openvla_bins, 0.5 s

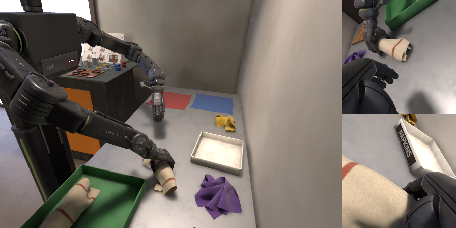R -39 216 774, 0 88 48, 88 -23 41, 47, tips 13 9 105, 17 76 108, 3 62 108, -11 64 102, -23 66 91. L -79 5 978, -3 85 52, -9 -52 85, 81, tips 13 11 103, 18 -89 104, 4 -90 105, -11 -91 102, -24 -88 86. Base. Camera 1383, 3 -88 -48

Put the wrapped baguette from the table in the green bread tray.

128 128 128 128 128 128 85 128 131 126 128 124 127 128 125 128 128 124 128 128 127 128 128 128 128 128 128 128 255 128 128 128 128 128 128 128 128 128 128 128 128 128 128 128 128 128 128
